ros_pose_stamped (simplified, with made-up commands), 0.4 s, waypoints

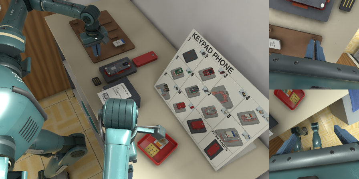R 374 -182 220, 0 0 -100, 0 -100 0, 110. L 352 392 48, 0 0 -100, -96 -29 0, 5. Base. Camera 348 -430 841, 13 58 -80, 98 -21 0
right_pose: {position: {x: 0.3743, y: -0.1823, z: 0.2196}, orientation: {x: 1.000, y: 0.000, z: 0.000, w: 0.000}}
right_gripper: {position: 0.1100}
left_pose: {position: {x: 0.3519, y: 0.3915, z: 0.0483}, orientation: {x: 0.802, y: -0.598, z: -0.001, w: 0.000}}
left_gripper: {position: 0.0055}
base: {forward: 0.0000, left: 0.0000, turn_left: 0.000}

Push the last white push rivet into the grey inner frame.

left_pose: {position: {x: 0.3602, y: 0.3869, z: 0.0643}, orientation: {x: 0.802, y: -0.598, z: -0.001, w: 0.001}}
left_gripper: {position: 0.0005}
